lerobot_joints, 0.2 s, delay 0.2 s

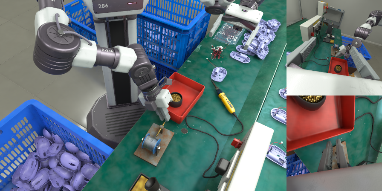R joints 83 1 -116 102 -45 -33 -136, 445 119 26, 30 35 -89, 59 66 46, 12. L joints -25 43 65 134 -68 28 -110, 366 323 314, 69 -70 -19, -71 -71 2, 104. Torso joints 700. Camera 897 -70 742, -63 14 -77, 20 98 1
{"right_j1.pos": 83.2, "right_j2.pos": 0.9, "right_j3.pos": -116.4, "right_j4.pos": 102.5, "right_j5.pos": -45.0, "right_j6.pos": -32.8, "right_j7.pos": -136.0, "right_grip.pos": 12, "left_j1.pos": -25.3, "left_j2.pos": 43.1, "left_j3.pos": 64.6, "left_j4.pos": 134.1, "left_j5.pos": -67.6, "left_j6.pos": 27.5, "left_j7.pos": -109.6, "left_grip.pos": 100, "t1.pos": 700.0}

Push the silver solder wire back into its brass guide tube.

{"right_j1.pos": 83.4, "right_j2.pos": 2.1, "right_j3.pos": -116.5, "right_j4.pos": 102.2, "right_j5.pos": -44.1, "right_j6.pos": -32.0, "right_j7.pos": -137.5, "right_grip.pos": 12, "left_j1.pos": -25.3, "left_j2.pos": 43.1, "left_j3.pos": 64.6, "left_j4.pos": 134.0, "left_j5.pos": -67.6, "left_j6.pos": 27.5, "left_j7.pos": -109.6, "left_grip.pos": 100, "t1.pos": 700.0}
